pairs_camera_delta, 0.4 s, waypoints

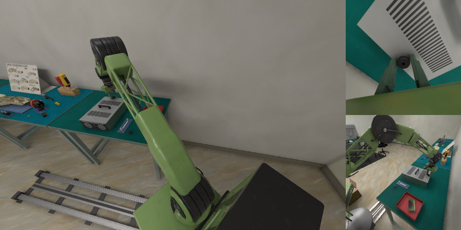R -539 -153 1060, 0 74 67, -56 55 -61, 33. Camera 693, 0 -74 -67

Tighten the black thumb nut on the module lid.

position x=+0 y=+0 z=+0 rotation rx=+0.5 ry=-28.5 rz=-26.0
